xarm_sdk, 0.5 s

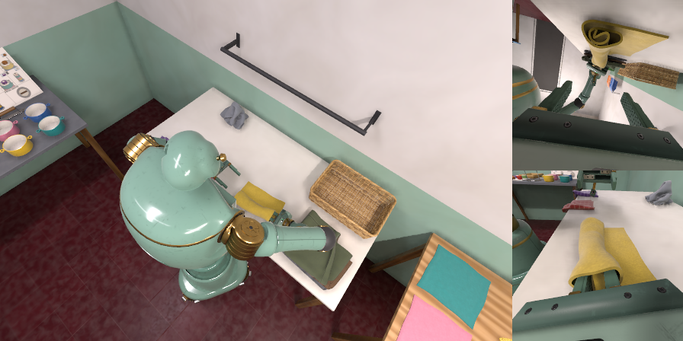R 325 -162 50, 1 93 -37, 97 9 24, 19. L 319 80 126, -1 -98 -21, 100 -1 0, 90. Base. Camera -129 -369 1288, 43 29 -86, 64 -77 6
right.set_servo_cartesian([324.9, -162.1, 50.2, 147.5, -63.8, 125.0])
right.set_gripper_position(148)
left.set_servo_cartesian([319.4, 80.3, 126.4, -179.0, 77.8, 90.6])
left.set_gripper_position(693)
base.move(0.0, 0.0, 0.0)

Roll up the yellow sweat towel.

right.set_servo_cartesian([324.9, -162.1, 50.3, 147.5, -63.8, 125.0])
left.set_servo_cartesian([317.3, 67.3, 119.9, -178.5, 76.8, 91.1])
